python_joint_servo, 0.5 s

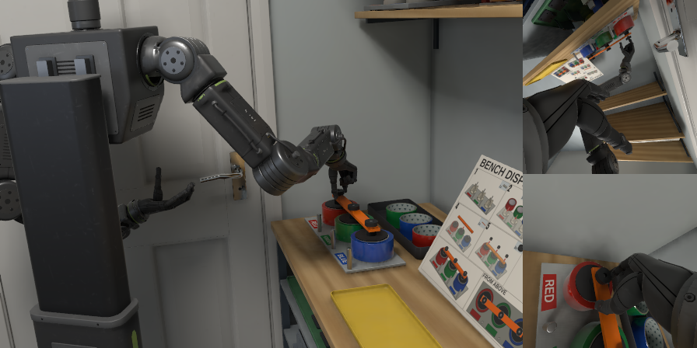R joints -5 39 10 94 32 -58 11, 466 -469 106, 0 0 -100, 96 -26 0, 30, tips 12 12 105, 11 72 106, 5 36 62, -8 34 55, -18 32 50. L joints -21 10 -36 91 138 -60 56, 252 -72 204, 28 -39 88, -1 91 41, 81, tips 13 10 103, 18 -89 104, 3 -90 105, -11 -90 102, -24 -88 86. Torso joints 922. Base. Camera -1088 -735 607, 92 29 -27, 28 -96 -7
right.servo_j([-0.085, 0.674, 0.182, 1.637, 0.560, -1.014, 0.195])
right.gripper.move(0.030)
right.move_thumb(0.012, 0.012, 0.105)
right.move_index(0.011, 0.072, 0.106)
right.move_middle(0.005, 0.036, 0.062)
right.move_ring(-0.008, 0.034, 0.055)
right.move_little(-0.018, 0.032, 0.050)
left.servo_j([-0.359, 0.178, -0.621, 1.588, 2.400, -1.050, 0.985])
left.gripper.move(0.081)
left.move_thumb(0.013, 0.010, 0.103)
left.move_index(0.018, -0.089, 0.104)
left.move_middle(0.003, -0.090, 0.105)
left.move_ring(-0.011, -0.090, 0.102)
left.move_little(-0.024, -0.088, 0.086)
torso.move(0.922)
base.move(0.000, 0.000, 0.000)

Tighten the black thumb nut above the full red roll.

right.servo_j([-0.145, 0.668, 0.208, 1.695, 0.554, -1.018, 0.211])
right.gripper.move(0.023)
right.move_index(0.013, 0.058, 0.104)
right.move_little(-0.017, 0.032, 0.049)
left.servo_j([-0.358, 0.178, -0.619, 1.588, 2.402, -1.051, 0.986])
